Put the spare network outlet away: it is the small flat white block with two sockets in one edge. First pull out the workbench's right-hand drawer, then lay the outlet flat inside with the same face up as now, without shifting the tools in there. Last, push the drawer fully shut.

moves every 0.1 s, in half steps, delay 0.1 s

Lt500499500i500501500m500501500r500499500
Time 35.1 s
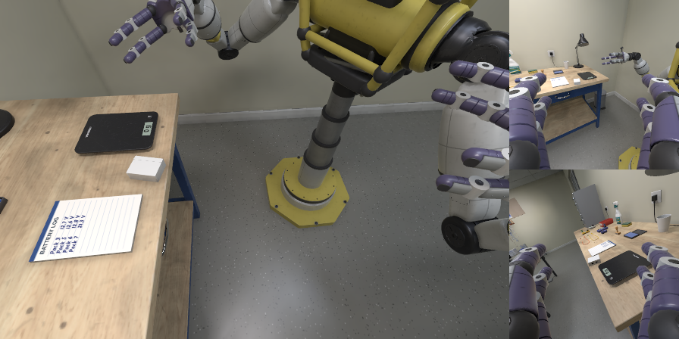C554 R429580427485509402407533517202t529383735i529616735m471616735r471384735e468658586 L589560321408507539539499592202t529617735i529383734m471383734r471617734e678668315

L494504498t500488500i500512500m500512500r500488500
L485512494499498497500i500512500m500512500r500488500
L466524487500496496500t500490500i500511500m500511500r500489500
L449538483500494494500t500494500i500511500m500511500r500489500
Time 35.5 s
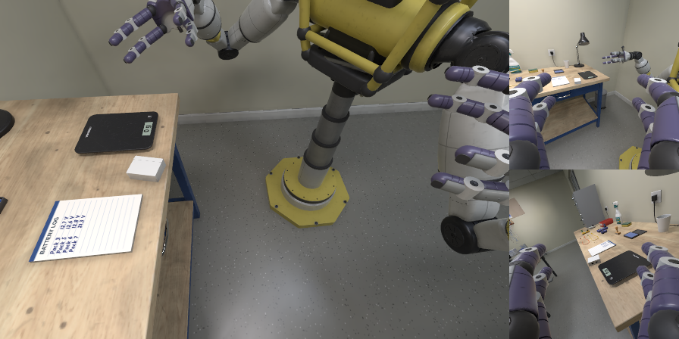C554 R429580427485509402407533517202t529383735i529616735m471616735r471384735e468658586 L587562320408508539539499592185t529605735i529395735m471395735r471605735e678669316

L432550476499492491500t500495500i500511500m500511500r500489500
L421558472497490490500t500495500i500511500m500511500r500489500
L414562472497488490500t500493500i500511500m500511500r500489500
L414564474498486489500t500492500i500511500m500511500r500489500
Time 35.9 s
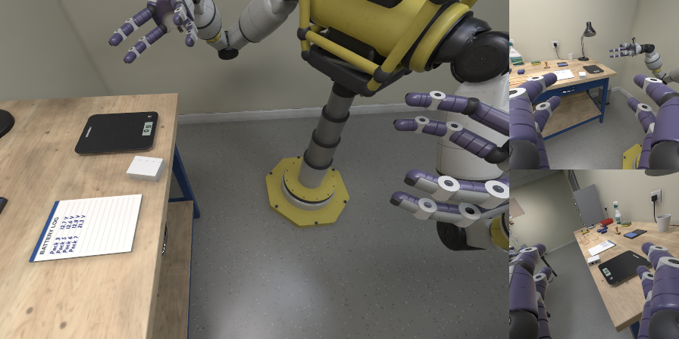C554 R429580427485509402407533517202t529383735i529616735m471616735r471384735e468658586 L571573315407514535535498594164t529598735i529408735m471408735r471592735e676671318

L413566476498484489500t500491500i500511500m500511500r500489500
L410566477498484489500t500491500i500511500m500511500r500489500
L412564479498484489500t500491500i500511500m500511500r500489500
L411566481498484489500t500491500i500512500m500512500r500488500e479510509
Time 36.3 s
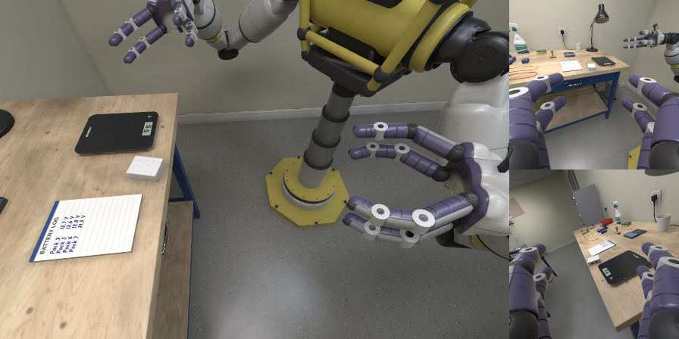C554 R429580427485509402407533517202t529383735i529616735m471616735r471384735e468658586 L552587309406522528528496596138t529586735i529423735m471423735r471577735e674673320

L410566483498486489500t500491500i500512500m500512500r500488500e475512510
L409566487497486490500t500491500i500512500m500512500r500488500e471510508
L408564489495486490500t500490500i500512500m500512500r500488500e469508508
L409566491496484488500t500490500i500512500m500512500r500488500e463508507
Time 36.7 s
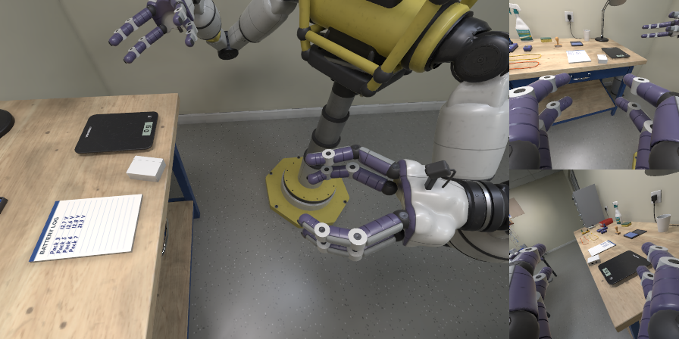C554 R429580427485509402407533517202t529383735i529616735m471616735r471384735e468658586 L533601306407530520520495598111t529574735i529437735m471437735r471563735e668674321

L407566492498484489500t500489500i500512500m500512500r500488500e459508508
L410564496497486490500t500489500i500512500m500512500r500488500e456510509
L408564499497486490500t500488500i500512500m500512500r500488500e449510511
L408566501498486489500t500488500i500512500m500512500r500488500e446510514
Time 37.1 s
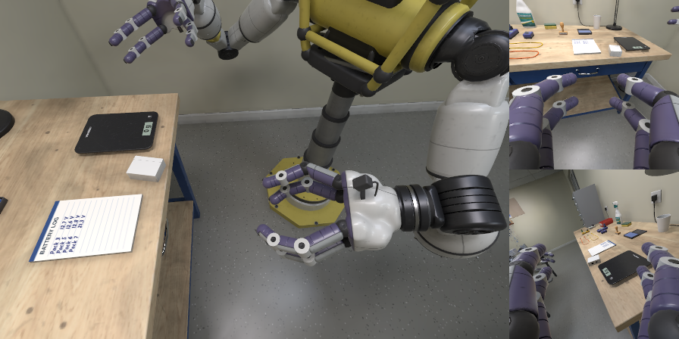C554 R429580427485509402407533517202t529383735i529616735m471616735r471384735e468658586 L513616304408539512511496599082t529560735i529452735m471452735r471548735e659676322

L404564504498486489500t500488500i500506500m500506500r500494500e439508515
L408562506495488490500t500487500i500505500m500505500r500496500e439508520
L407564508495488490500t500498500i500502500m500502500e436510523
L404566511497486490500t500494498i500512497m500512497r500488497e432510526
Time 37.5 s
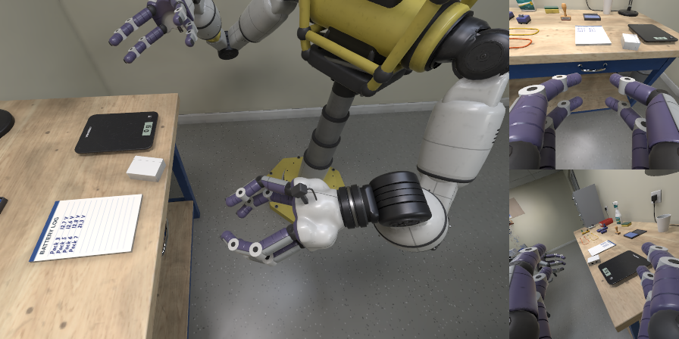C554 R429580427485509402407533518202t529383735i529616735m471616735r471384735e468658586 L494630304412546504503497600057t529543735i529461735m471461735r471539735e647677324

L404564515497486490500t500494500i500501500m500501500r500499500e430508527
L406562516497488490500t500490498i500510497m500510497r500491497e428506531
L413558516497488490500t500497500i500495501m500495501r500505501e431502529
L422552515497488490500e440500529
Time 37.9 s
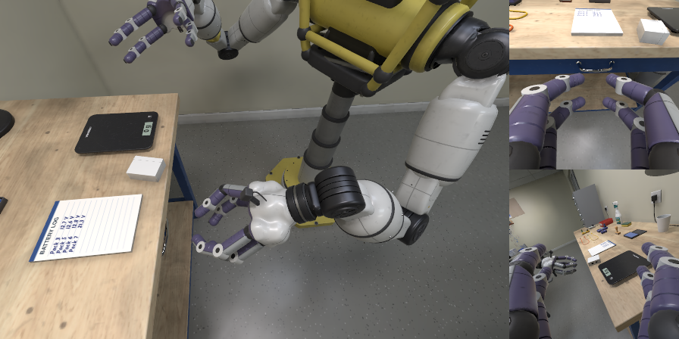C554 R429580427485509402407533518202t529383735i529616735m471616735r471384735e468658586 L474644306416554497495498600041t529536733i529469733m471469733r471532733e632678329

L441538514t500502501e454502525
L460524510497494497500
L479514505
hold
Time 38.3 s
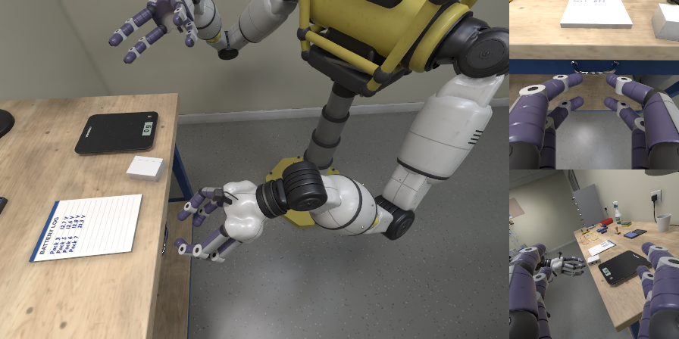C554 R429580427485509402407533517202t529383735i529616735m471616735r471384735e468658586 L462652308419558492490500599049t529538734i529463734m471463734r471537734e621678333

hold
hold
L498502499t500499500i500501500m500501500r500499500
L485504499t500489500i500511500m500511500r500489500
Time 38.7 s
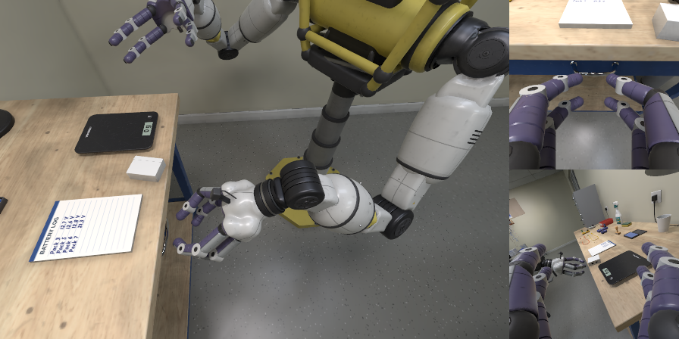C554 R429580427485509402407533517202t529383735i529616735m471616735r471384735e468658586 L462652309418557491489500599049t529538734i529463734m471463734r471537734e621678333

L471508498t500489500
L453514495t500488500i500511500m500511500r500489500
L442518495500498500500t500498500i500501500m500501500r500499500e460492510
L446518497t500494498i500509497m500509497r500491497e462494516
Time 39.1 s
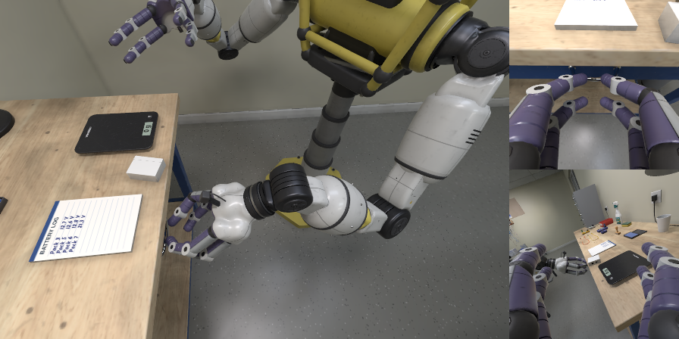C554 R429580427485509402407533517202t529383735i529616735m471616735r471384735e468658586 L456654308419558491489500599027t529526734i529473734m471473734r471527734e617676333

L453520499t500496500i500504500m500504500r500496500e469494514
L467516496499498497500t500497501e474490505
L477518498501500492500t500498502i500501502m500501502r500499502
L489516500501500487500t500496498i500505498m500505498r500495498
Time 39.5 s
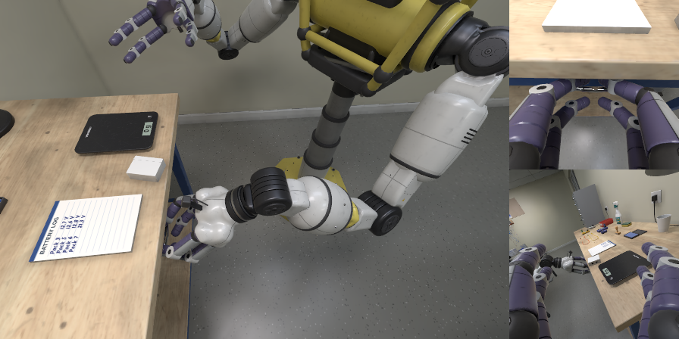C554 R429580427485509402407533517202t529383735i529616735m471616735r471384735e468658586 L446659307420559491489500599017t529521735i529478734m471478734r471522734e610674335

L498510499501500485500t500486494i500520492m500520492r500480492
L504504500502498490500t500500501i500501500m500501500r500499500
L506502500500498494500t500502501i500498501m500497501r500503501
L512502502500500494500t500499500i500501500m500502500r500498500
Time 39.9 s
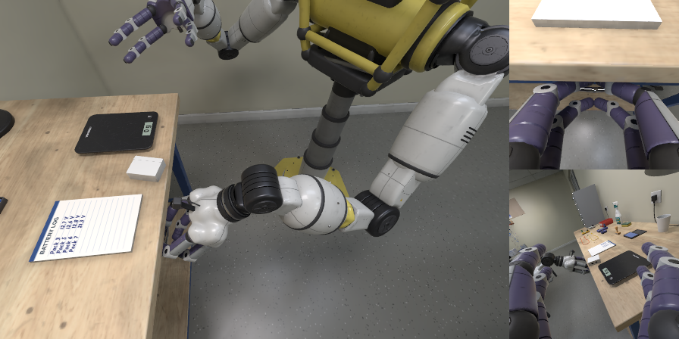C554 R429580427485509402407533517202t529383735i529616735m471616735r471384735e468658586 L445660307425565491488500599001t530515733i529488731m471486732r471514732e605671333

L519502501501500492500i500505499m500507498r500493498
L525502501502500490500t500498499i500503499m500504499r500496499
L535504503502500488500t500501500i500500501m500499501r500501501e509488471
R500500500 L545506504503500486500t499503501i500498501m500497502r500503502e521480455
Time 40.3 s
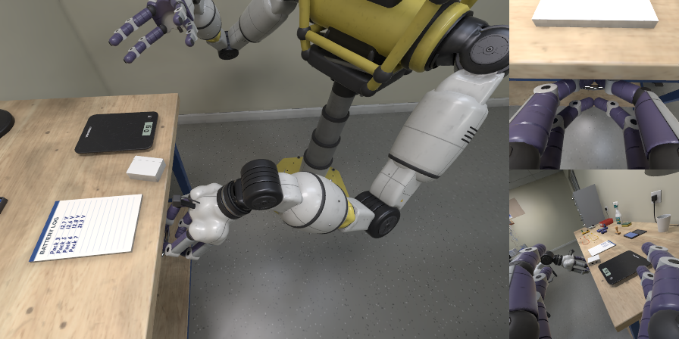C554 R429580427485509402407533517202t529383735i529616735m471616735r471384735e468658586 L448659308428569492489500599000t530513732i529487732m471488732r471512732e604669331

L562508504503500482500i500498500m500496501r500503501e525482456
L577506506503500480500t499504502i500497500m500496501r500503501e529484457
L585504507505500481500i500496501r500503501e539476442
L592502507506500479500m500498501e552462426
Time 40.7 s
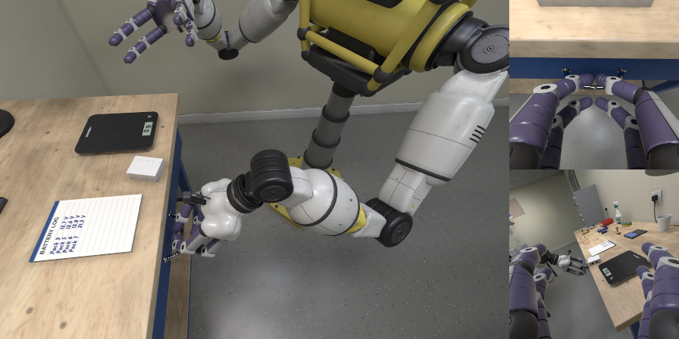C554 R429580427485509402407533517202t529383735i529616735m471616735r471384735e468658586 L460659309436576492488501599002t530515733i529487732m471484733r471515733e608665323

R501498498 L597502509504500478500t500503501i500495502r500502501e558454421
R501500498 L600502508505502482500e568452421
L602502509506502485500e568466438
L603502509505502487500m500499500r500501500e567480459
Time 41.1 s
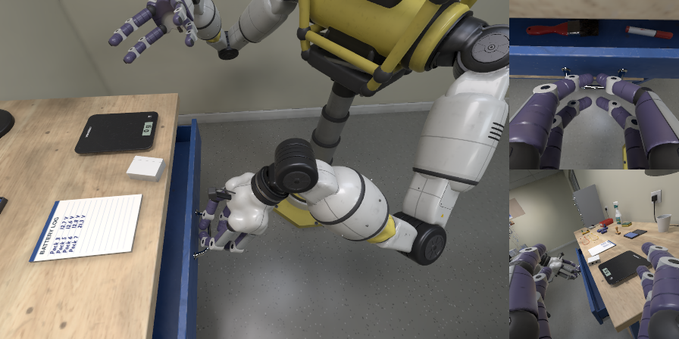C554 R429580427485508402407533517202t529383735i529616735m471616735r471384735e468658586 L480658311444583491487502599005t530517734i529486733m471483734r471517734e621657307

L605502510505502487500e577468450
L605502510505502487500i500496501e580468453
L602502509e573480470
L597500509506502489500e567492482
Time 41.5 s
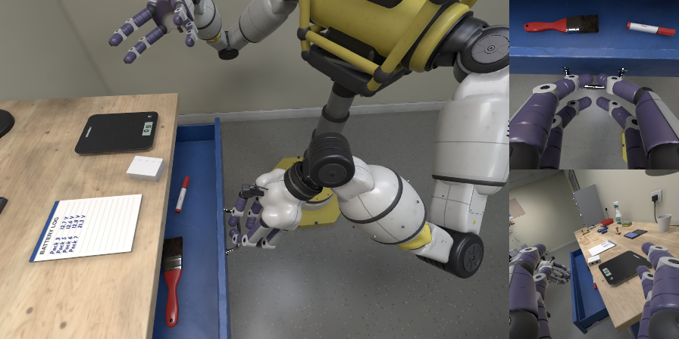C554 R429580427485508401407533517202t529383735i529616735m471616735r471384735e468659586 L501658313449586492488502599007t530517734i529485733m471482734r471518734e637652298

R500500500 L591500509e570476473
L576502508e568458466
L562502506503500493500e556464472
L542502503t499501500
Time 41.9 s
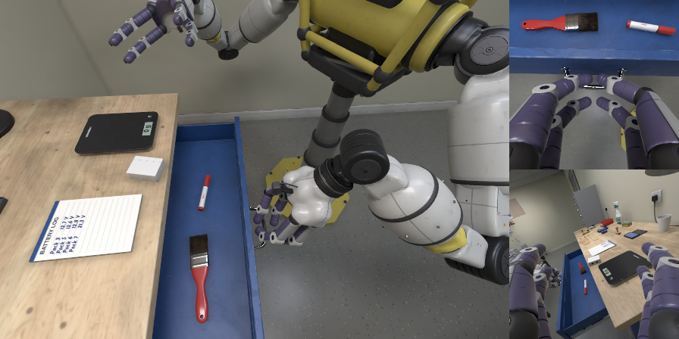C554 R429580427485508401407533517202t529383735i529616735m471616735r471384735e468659586 L518657315451587493488501599008t530518734i529484733m471482734r471518734e653648293

L527502502
L515502501
hold
hold
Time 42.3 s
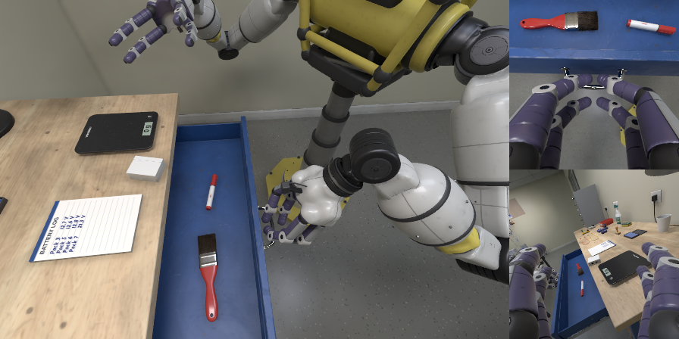C554 R429580427485509402407533517202t529383735i529616735m471616735r471384735e468658586 L523657316453588494488500599009t530518734i529484733m471482734r471518734e659646291

Li500498501
hold
L504496500t500510501i500488502m500490501r500510501
L508486501t500501500i500497501m500499500r500501500
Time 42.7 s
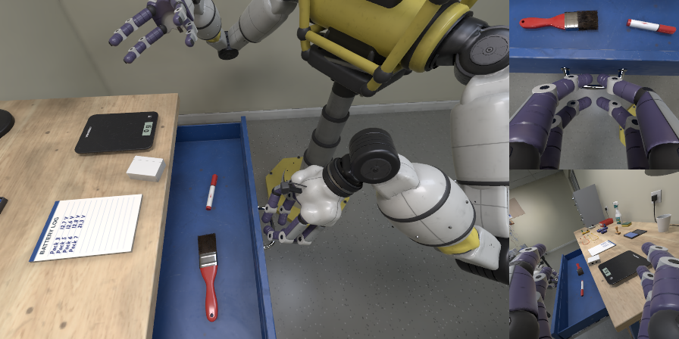C554 R429580427485509402407533517202t529383735i529616735m471616735r471384735e468658586 L523657316453588494488500599009t530518734i529484733m471482734r471518734e658645291

L513468505500502500500i500498501m500501500r500499500
L517452511t500498499i500503499m500503499r500496499e495468479
L515436523501504498500t500509501i500493501m500492501r500508501e487440461
R500500500 L507426533501506498500t500526501i500475501m500475501r500525501e472426455
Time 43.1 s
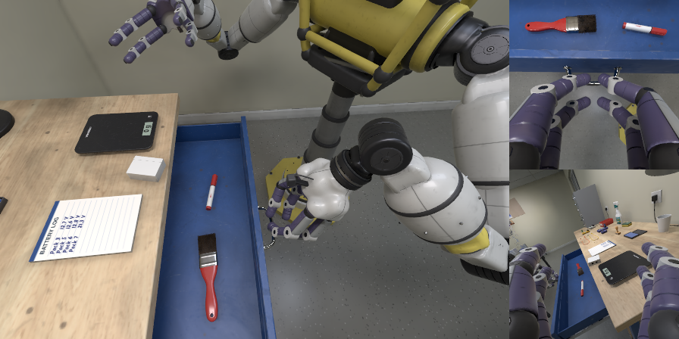C554 R429580427485509402407533517202t529383735i529616735m471616735r471384735e468658586 L525651317453588495489500599014t530520734i529480734m471480734r471520734e658642289

L489420545501510498500t500531501i500464501m500465501r500535501
L470420551501512496500t500526499i500471499m500472499r500528499
L447426550503512497500t500513499i500484499m500484499r500516499
R499500502 L428432543503510497500
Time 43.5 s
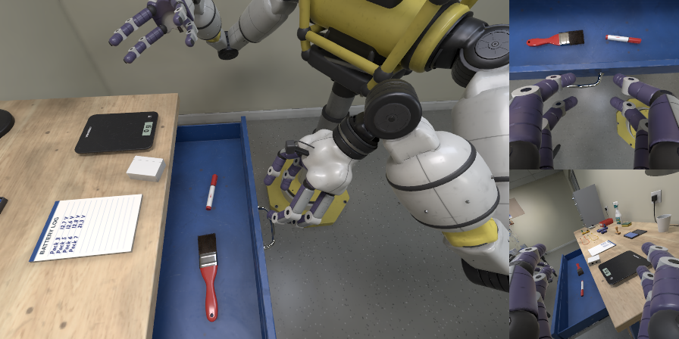C554 R429580427485509402407533517202t529383735i529616735m471616735r471384735e468659586 L522633327453588497495501600084t530555734i529446735m471445735r471554735e646630282

L413440538501510498500
L404446532500510500500
L402452527500508500500e408438501
L402456523501506503500e435406486
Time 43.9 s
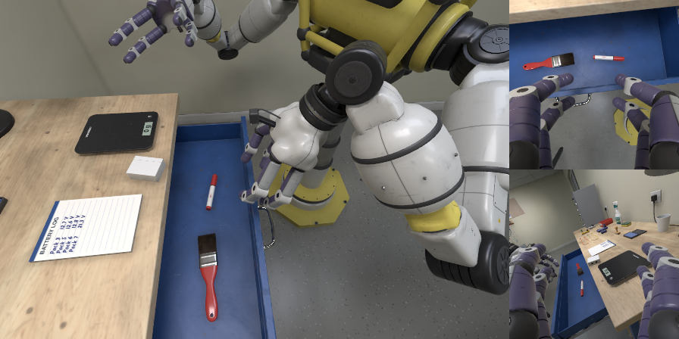C554 R429580427485509402407533518202t529383735i529616735m471616735r471384735e468658586 L504621335456590501502500600089t530557734i529443735m471442734r471558735e620623284

L399458517500504504500e452390480
L396460516500506504500e444414496
L394462513502506505500
L392466515502506505500
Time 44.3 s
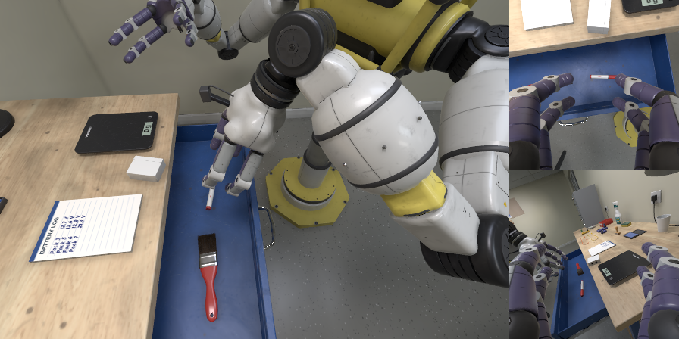C554 R429580427484509402407533518202t529383735i529616735m471616735r471384735e468658586 L485614338457590501505501600089t530557734i529443735m471442734r471558735e604602282

L391468512502504507500
L393468511500504506500
L389470509
L392474508499502508500
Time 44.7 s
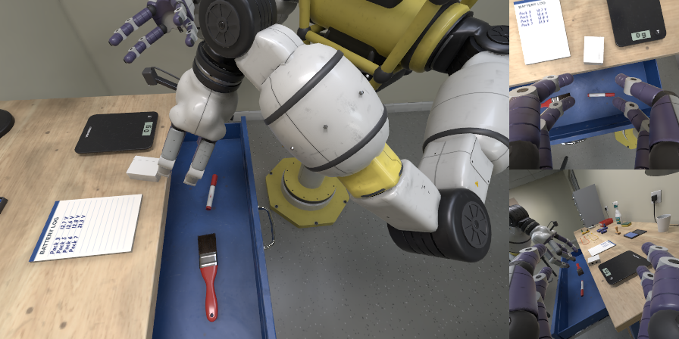C554 R429580427485509402407533518202t529383735i529616735m471616735r471384735e468658586 L460606341459591505510499599089t530557734i529443735m471442734r471558735e586593290

L398476509499502508500e439476543
L412478505497502507500e446480541
L437484504e466486528
L461490500497500507500
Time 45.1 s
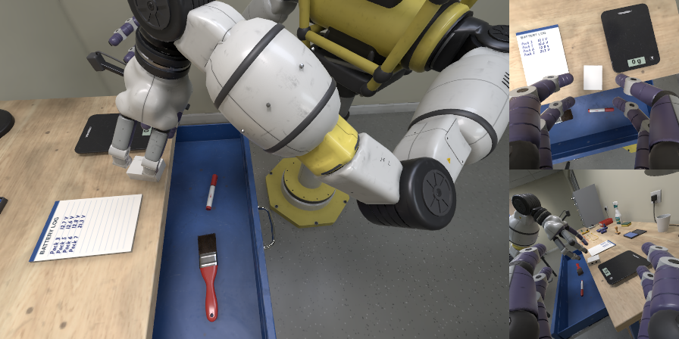C554 R429580427485509402407533518202t529383735i529616735m471616735r471384735e468658586 L440601343459591507513499599089t530557734i529443735m471442734r471558735e571586300

L479496499
hold
hold
hold
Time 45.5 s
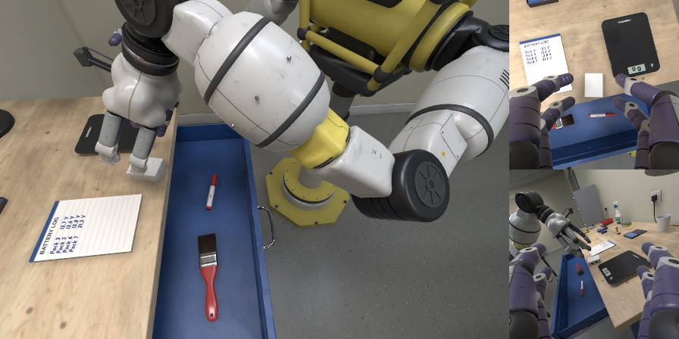C554 R429580427485509402407533517202t529383735i529616735m471616735r471384735e468658586 L436600343457590506513500599089t530557734i529443735m471442734r471558735e568584303

L494512500t500496500i500505500m500505500r500495500
L487528501
L477550504t500495500i500505500m500505500r500495500
L471562504500498500500i500504500m500504500r500496500
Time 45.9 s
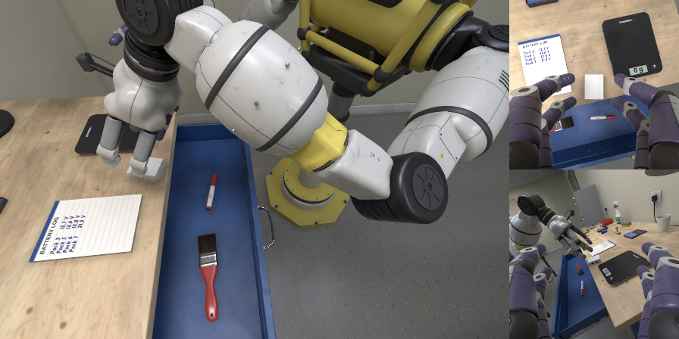C554 R429580427485509402407533517202t529383735i529616735m471616735r471384735e468658586 L434604343456590506513500599082t530554734i529446735m471446734r471554735e568585303

L468568505t500491499i500513498m500513498r500487498
L471558504t500497500i500505499m500505499r500495499
L476548502t500502500i500497500m500497500r500503500
L482536502m500493501r500507501
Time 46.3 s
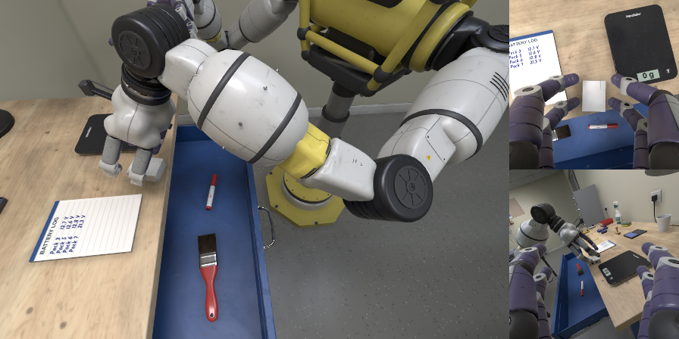C554 R429580427485509402407533517202t529383735i529616735m471616735r471384735e468658586 L428617344457590506512500599068t530548734i529455734m471454733r471546734e566590306

L489524502
L493512502t500501501
hold
L500502500
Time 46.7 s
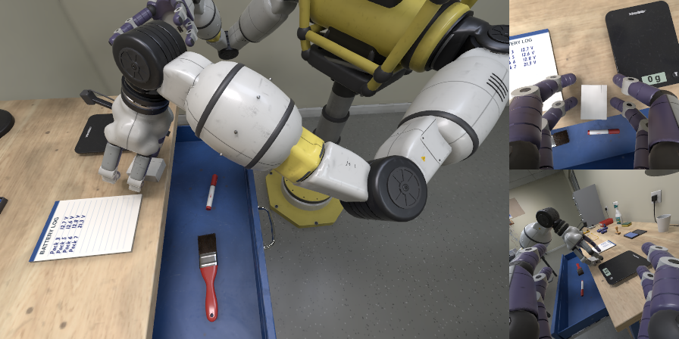C554 R429580427485509402407533517202t529383735i529616735m471616735r471384735e468658586 L426622344457590505512500599078t530552734i529449734m471448734r471551734e565593307

Lt500494500i500505500m500505500r500494500
Lt500487499i500511500m500511500r500488500
Lt500487499i500511500m500511500r500488500
Lt500495500i500504500m500504500r500495500
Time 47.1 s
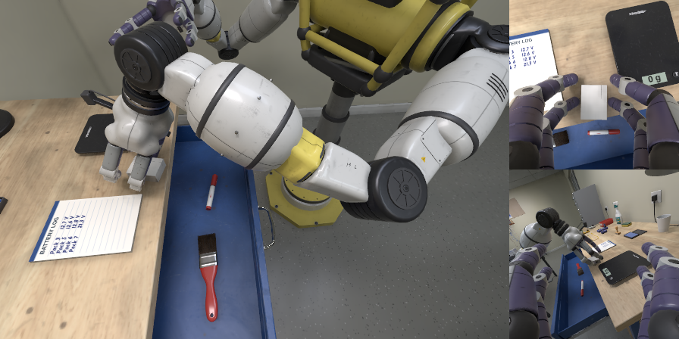C554 R429580427485509402407533517202t529383735i529616735m471616735r471384735e468658586 L426622344456590505512500599061t530543734i529456734m471455734r471543734e566593307

Lt500497500i500504500
Lt500496499i500506499m500507499r500492498
Lt500489497i500517496m500519496r500481495
Lt500483494i500525491m500529491r500472491
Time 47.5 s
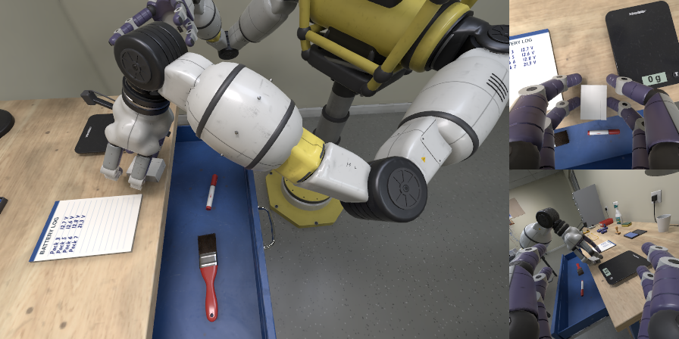C554 R429580427485509402407533517202t529383735i529616735m471616735r471384735e468658586 L426622344456590505512500599048t530536734i529463734m471458734r471540734e566593307

L500498500t500488496i500518494m500525492r500475492e499508504
L500490500t500510504i500487505m500503501r500499501
L503480503m500503501
L507458509t500512504r500498501
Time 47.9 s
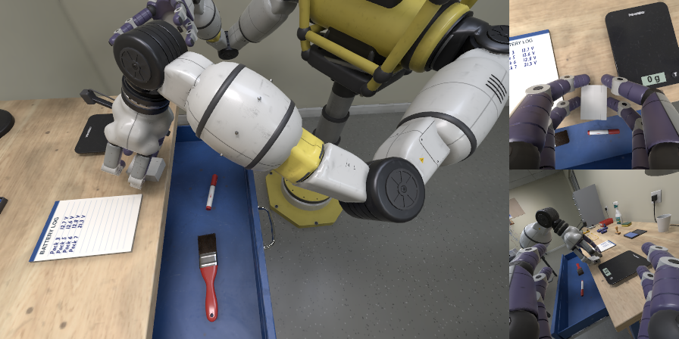C554 R429580427485509402407533517202t529383735i529616735m471616735r471384735e468658586 L426621344456590506512500599022t530526731i529479729m471459734r471540734e565594307

L513440516i500494501m500505499r500496499
L516432521m500505499r500495499
L517440522500500500500m500506499r500494499
L511464515r500494499
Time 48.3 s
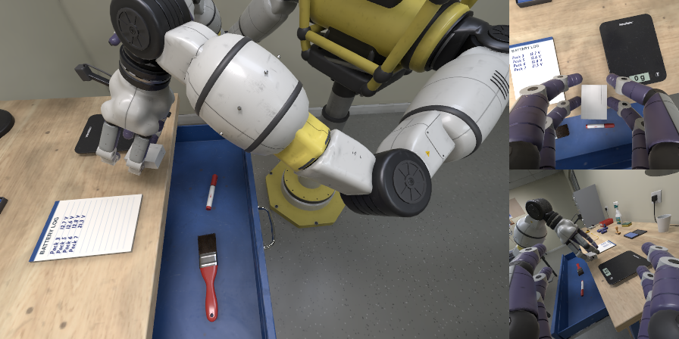C554 R429580427485509402407533517202t529383735i529616735m471616735r471384735e468658586 L429609348456589505512500599050t530538735i529462735m471459735r471541735e564588307

Lm500507499r500493499
L500502500m500507498r500493498
Lm500508498r500492498
hold
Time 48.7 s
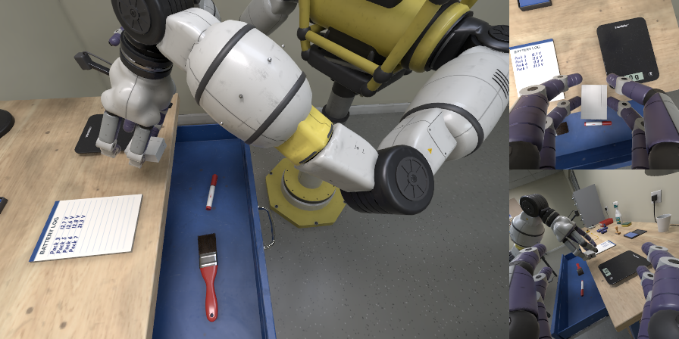C554 R429580427485509402407533517202t529383735i529616735m471616735r471384735e468658586 L429606349456589505512500599051t530538735i529462735m471460735r471541735e564585307

Lm500508498r500491498
Lm500509498
L502500501r500490497
L514496509500498500500m500510497
L528494521500496500500r500489497
L552490539500492500500e509514493
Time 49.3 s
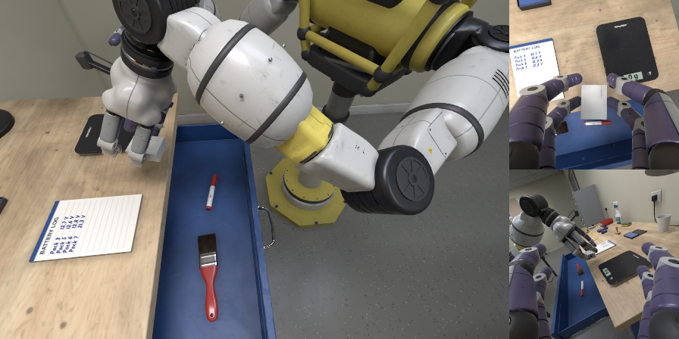C554 R429580427485509402407533517202t529383735i529616735m471616735r471384735e468658586 L431605350456589505511500599051t530538735i529462735m471460735r471540735e564586306

L571488555500490500500m500511497r500489497
L584486566501488498500r500488497
L587486569500488496500m500512497e516474480
L588490572500488496500e518444475
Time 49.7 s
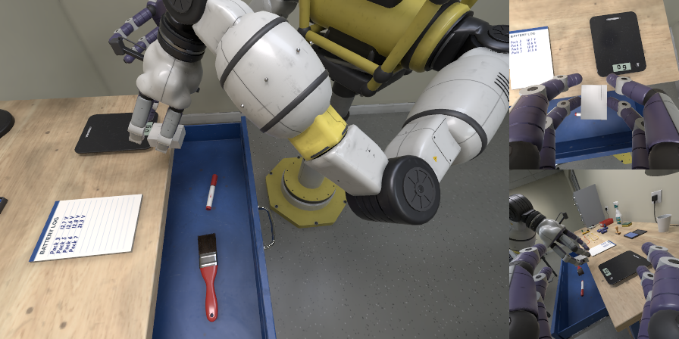C554 R429580427485508402407533517202t529383735i529616735m471616735r471384735e468658586 L444603360453588501504500600051t530538735i529462735m471460735r471540735e568589303

L584500571502488494500r500487497e514442480
L577522568503488493500m500513497e505468491
L558546561503490493500m500513496r500486496e505474493
L530570546503494493500m500514496e500496500
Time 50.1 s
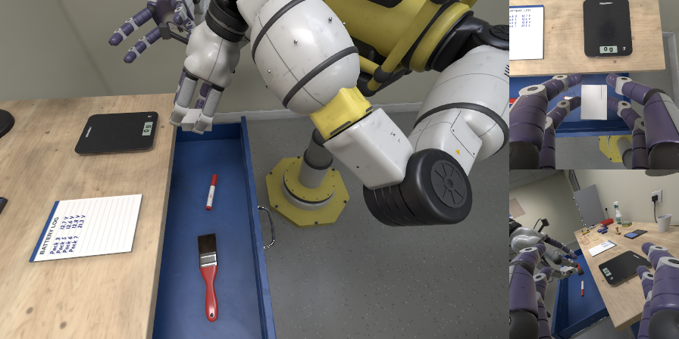C554 R429580427485508401407533517202t529383735i529616735m471616735r471384735e468658586 L461603374453588496493501600051t530538735i529462735m471460735r471540735e572580299

L506584530504496495500e499524504
L485600516r500485496e496550509
L471598504m500515496
L464594499
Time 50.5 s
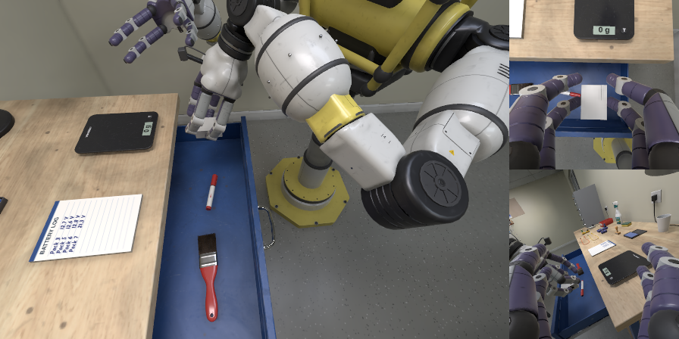C554 R429580427485509402407534517202t529383735i529616735m471616735r471384735e468658586 L464620381455589494488501599051t530538735i529462735m471460735r471540735e571584299

L461596496r500484496
L459596495500500500500m500516496
L459594495
L465586497m500517496r500483496
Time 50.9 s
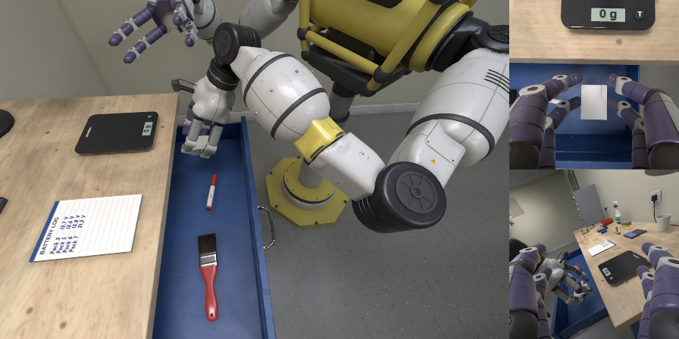C554 R429580427485509402407533517202t529383735i529616735m471616735r471384735e468658586 L456640381457590495488500599051t530538735i529462735m471460735r471540735e571594302

L474574496
L482554497
L489540500m500518495r500482495
L494524498
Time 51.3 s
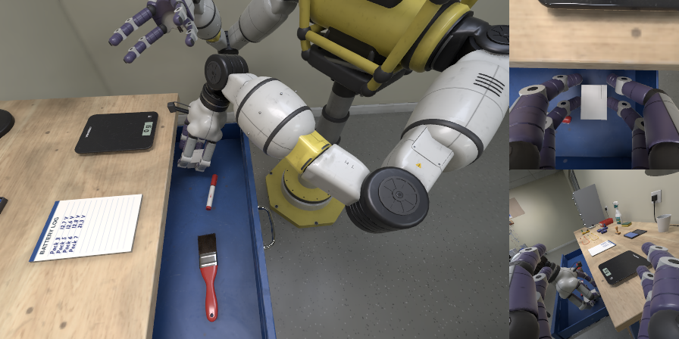C554 R429580427485509402407533517202t529383735i529616735m471616735r471384735e468658586 L450656380457590494488500599051t530538735i529462735m471460735r471540735e570601305

L498512499t500506500i500494500m500512496r500488496
L500504500t500512500i500488500m500505497r500495497
Lm500503497r500497497
Lm500501498r500499498
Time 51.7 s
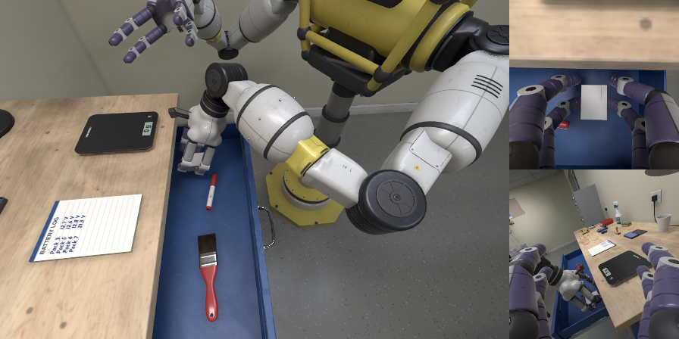C554 R429580427485509402407533517202t529383735i529616735m471616735r471384735e468658586 L449660380456590495488500599063t530544735i529456735m471460734r471540734e571603305

Lm500500499r500500499
Lm500499499r500501499
Lm500497500r500503500
Lm500496500r500504500
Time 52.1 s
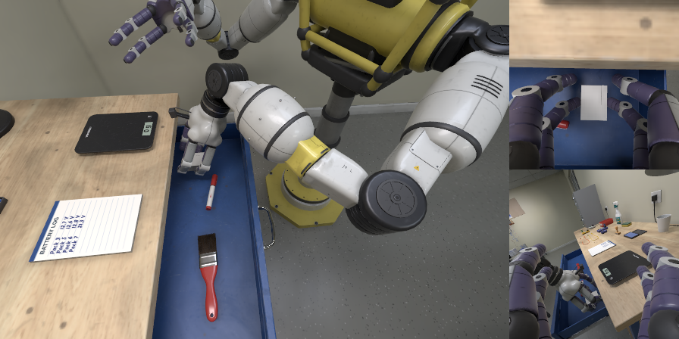C554 R429580427485509402407533517202t529383735i529616735m471616735r471384735e468658586 L449660380456589495488500599074t530550735i529450735m471458733r471542733e571603305

Lm500495502r500506502
Lm500495502r500505502
Lm500496502r500504502
hold
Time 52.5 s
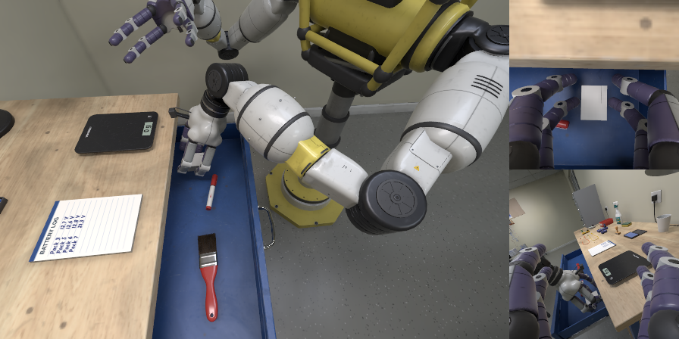C554 R429580427485509402407533517202t529383735i529616735m471616735r471384735e468658586 L449660380456589495488500599074t530550735i529450735m471453734r471548734e571603305

L500492500r500501500
L502480501m500499500
L508458501e500486496
L518438503e498474493
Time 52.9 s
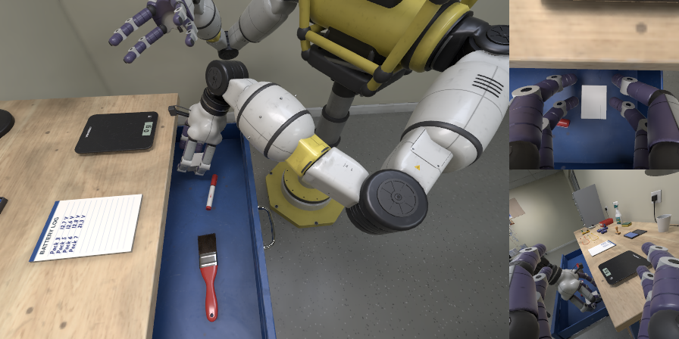C554 R429580427485509402407533517202t529383735i529616735m471616735r471384735e468658586 L450657380456589495488500599074t530550735i529450735m471450735r471549735e571602304

L529418502e501462487
L540406502e501452485
L548404499e507452481
L556408493t500494500i500506500m500507500r500494500e512454479
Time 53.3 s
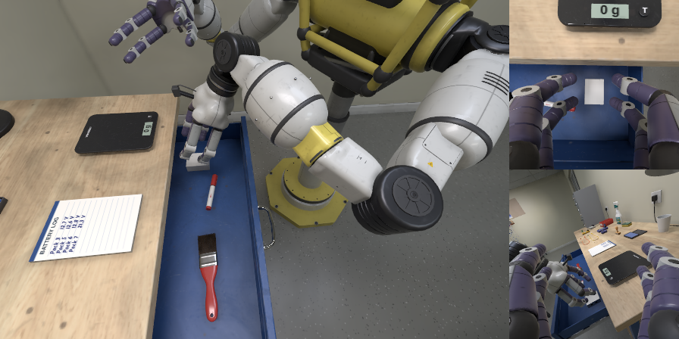C554 R429580427485508402407533517202t529383735i529616735m471616735r471384735e468658586 L456639381454589495488500599075t530550735i529450735m471450735r471549735e572595301

L566422478t500487500i500512500m500513500r500488500
L575438460t500487500i500512500m500513500r500488500
L580464442t500487500i500512500m500513500r500488500
L582482431t500487500i500512500m500513500r500488500
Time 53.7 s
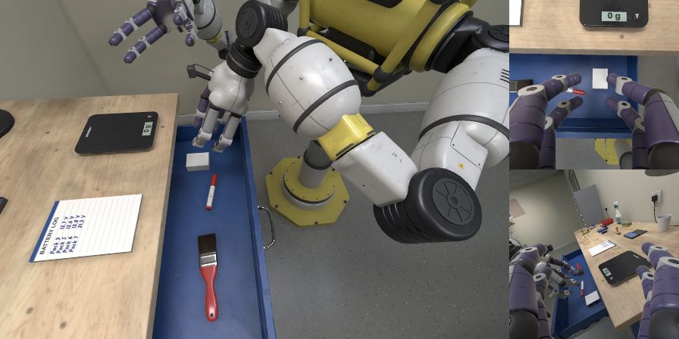C554 R429580427485508401407533517202t529383735i529616735m471616735r471384735e468658586 L471624375454589494488500599050t530537735i529462735m471463735r471538735e578588294

L584498425501500496500t500487500i500512500m500513500r500488500
L584504420501500498500t500489500i500512500m500512500r500488500
L584508420t500494500i500505500m500506500r500495500
L581510422t500497500i500505500m500504500r500494500
